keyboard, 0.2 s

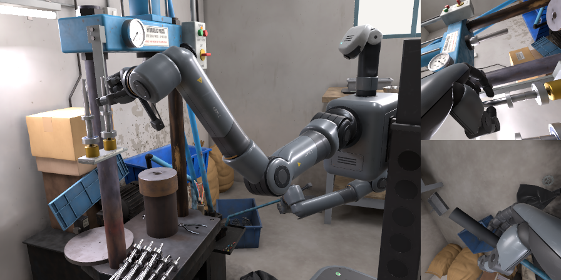R 322 655 1467, -17 0 99, 20 98 4, 45, tips 17 16 123, 26 77 125, 6 78 125, -15 78 121. L -256 88 798, -91 31 27, -20 24 -95, 8, tips 17 -28 108, 25 -61 109, 6 -44 66, -13 -42 58. Base. Camera 1168, -1 24 97, 100 4 0

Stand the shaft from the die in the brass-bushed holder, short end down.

R> x1 L> z12 thumb 1 0 0 index 0 -3 0 middle 0 0 3 ring 0 1 3
